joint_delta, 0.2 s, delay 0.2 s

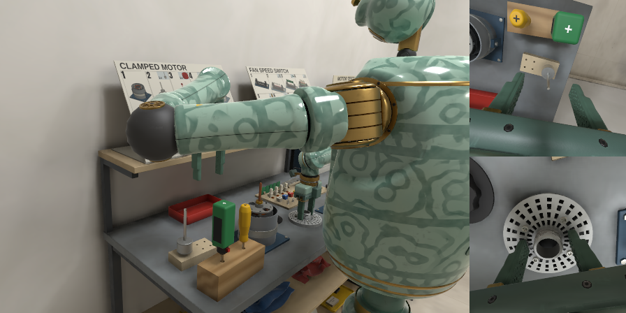R joints 50 50 -79 107 83 -90 -94, 373 -243 25, -1 0 -100, -1 -100 0, 56. L joints 82 55 -71 122 133 -126 -70, 390 234 281, -1 0 -100, 1 100 0, 64. Torso joints 393. Base. Camera -194 779 548, 65 -71 -27, -73 -68 5

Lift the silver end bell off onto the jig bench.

R511505501515515484512486 L502499497498503498500500 B500500500
